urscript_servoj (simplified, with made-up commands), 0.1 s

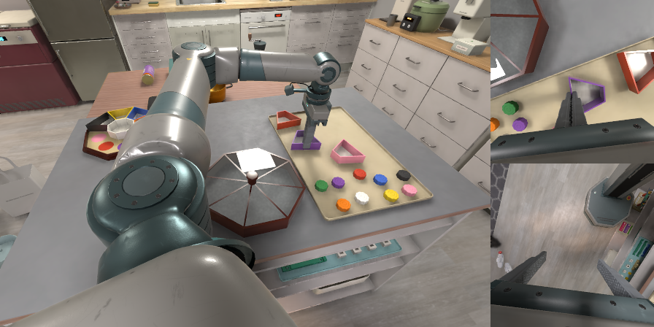R joints -13 125 28 118 -55 85 -142, 438 -394 294, 0 0 -100, 0 100 0, 128. L joints 89 70 -93 96 89 -86 -1, 566 515 35, 0 0 -100, 45 89 0, 2. Torso joints 645. Base. Head 62 44. Camera 92 73 536, 33 63 -70, 88 -47 0
right: servoj([-0.2184, 2.1740, 0.4917, 2.0527, -0.9513, 1.4796, -2.4708])
right: rq_move(0)
left: servoj([1.5520, 1.2255, -1.6170, 1.6737, 1.5568, -1.5020, -0.0223])
left: rq_move(250)
set_torso([0.645])
set_base([0.000, 0.000, 0.0000])
set_head([1.0832, 0.7696])

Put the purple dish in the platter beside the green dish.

left: servoj([1.5592, 1.2268, -1.6132, 1.6757, 1.5610, -1.5126, -0.0222])
left: rq_move(255)
set_base([0.000, 0.000, 0.0002])
